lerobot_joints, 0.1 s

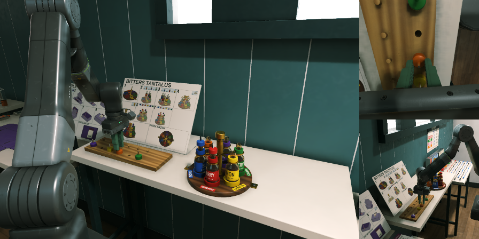R joints -35 43 87 0 50 121, 509 231 50, 0 0 -100, -100 -7 0, 20. Torso joints 476. Base. Camera -147 -441 494, 81 47 -35, 49 -87 -2
{"j1.pos": -34.6, "j2.pos": 43.0, "j3.pos": 87.2, "j4.pos": 0.0, "j5.pos": 49.7, "j6.pos": 120.6, "grip.pos": 18, "t1.pos": 476.0, "forward.pos": 0.0, "left.pos": 0.0, "turn_left.pos": 0.0}

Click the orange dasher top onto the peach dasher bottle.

{"j1.pos": -34.6, "j2.pos": 43.7, "j3.pos": 87.4, "j4.pos": 0.0, "j5.pos": 48.8, "j6.pos": 120.6, "grip.pos": 18, "t1.pos": 476.1, "forward.pos": -0.2, "left.pos": 0.1, "turn_left.pos": 0.0}
